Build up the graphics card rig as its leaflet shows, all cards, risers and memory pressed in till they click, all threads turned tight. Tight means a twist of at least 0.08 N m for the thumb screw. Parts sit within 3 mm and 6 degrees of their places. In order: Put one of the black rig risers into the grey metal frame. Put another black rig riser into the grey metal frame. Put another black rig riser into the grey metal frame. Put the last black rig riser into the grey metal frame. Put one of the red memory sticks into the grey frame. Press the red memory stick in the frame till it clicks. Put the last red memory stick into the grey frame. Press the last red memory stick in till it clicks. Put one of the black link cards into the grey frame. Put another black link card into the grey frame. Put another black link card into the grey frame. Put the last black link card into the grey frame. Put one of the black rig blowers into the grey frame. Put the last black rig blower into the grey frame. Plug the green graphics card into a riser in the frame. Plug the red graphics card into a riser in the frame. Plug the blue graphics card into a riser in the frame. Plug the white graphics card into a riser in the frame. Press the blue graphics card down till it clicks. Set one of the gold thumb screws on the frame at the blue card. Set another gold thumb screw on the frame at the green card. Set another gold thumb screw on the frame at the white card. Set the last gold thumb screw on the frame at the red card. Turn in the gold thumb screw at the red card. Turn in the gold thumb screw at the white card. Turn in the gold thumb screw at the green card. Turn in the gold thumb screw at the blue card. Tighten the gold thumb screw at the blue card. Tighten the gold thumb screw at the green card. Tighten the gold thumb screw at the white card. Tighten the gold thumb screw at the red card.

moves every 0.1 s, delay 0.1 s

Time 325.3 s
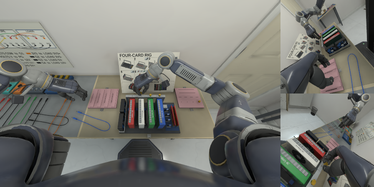C557 R500619329501600499402501483005t515537624i524556626m506558625r490542556l478542551e592584303 L415609314500600500402500483039t515480624i523427625m507426625r490460566l479461559e372553238 E500557

hold
hold
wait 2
R502499499
hold
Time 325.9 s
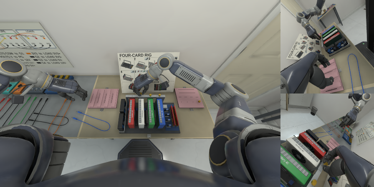C557 R500620329500600500402500483005t515537624i524556626m506558625r490542556l478542551e592585302 L415609314500600500402500483039t515480624i523427625m507426625r490460566l479461559e372553238 E500557

hold
R501502498
R501504497500501501500
R501503498
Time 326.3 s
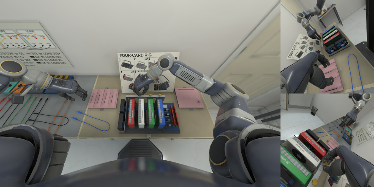C557 R500621329500600500401500483005t515537624i524556626m506558625r490542556l478542551e592585302 L415609314500600500402500483039t515480624i523427625m507426625r490460566l479461559e372553238 E500557

R501502499500500501500
R501503499
R501503499
R501504499t499511497r500501499l500500499
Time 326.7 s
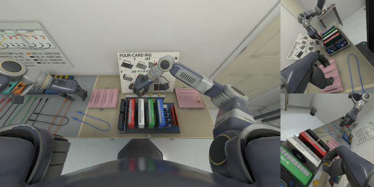C557 R500622329499600499401499483005t515537624i524556626m506558625r490542556l478542551e592587301 L415609314500600500402500483039t515480624i523427625m507426625r490460566l479461559e371553238 E500557

R501505499500503500500
R501503499500521500500
R500501498500540500500e510516481
R501501499500548500500e499533477
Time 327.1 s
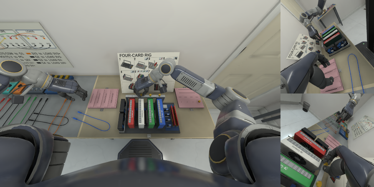C557 R500624329499600499400499505005t514536625i524555625m506558625r490543555l478542551e594588299 L415609314500600500402500483039t515480624i523427625m507426625r490460566l479461559e371553238 E500557

R501501499500550500500
R501501500500552499500e485523494
R501501500501551499500
R501500500501535500500t502511496m500493497
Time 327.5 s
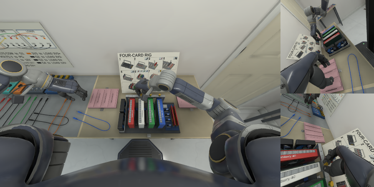C557 R500624329499600500431500573005t513537625i524555625m506558625r490543555l478542551e592600292 L415609314500600500402500483039t515480624i523427625m507426625r490460566l479461559e372553239 E500557

R502500500501514500500
R502500500
hold
R502500500500500500500t502510497i499496499m500494498
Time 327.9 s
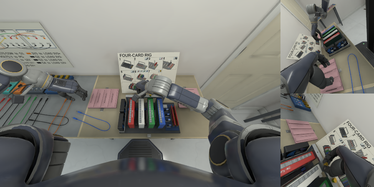C557 R500624329499600501448499586005t514537624i524555625m506558625r490543555l478542551e586603293 L416609314500600500402500483039t515480624i523427625m507426625r490460566l479461559e372553239 E500557

Rt501504499i500498499m500498499
R502499500t500499500i500501500m500501500
Rt499498500i500502500m500502500
R502498500t499497500i500503500m500503500
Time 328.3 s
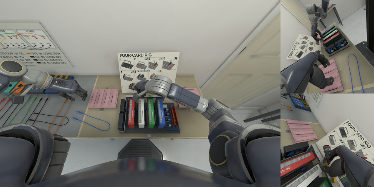C557 R500623329499600501448499586008t514535625i524556625m507559625r490543555l478542551e586603293 L416609314500600500402500483039t515480624i523427625m507426625r490460566l479461559e372553239 E500557

R503490499t500496500i500504500m500504500
R505481497500499500500t500493499i500509499m500507500r500499504l501499503
R516479492500495500500t501494500i499509499m500505500l500499503
R530483488500490500500i499506500r500498507l501498506e528493483
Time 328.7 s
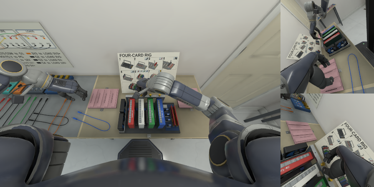C557 R502618328499600501447499585019t514530624i524563625m507565625r490542557l478541552e586602295 L415609314500600500402500483039t515480624i523427625m507426625r490460566l479461559e372553238 E500557

R543491485500487500500r500499504l500499503e539497465
R551499484500485500500
R553504485500483500500r500500502l500500502
R553505488500483500500
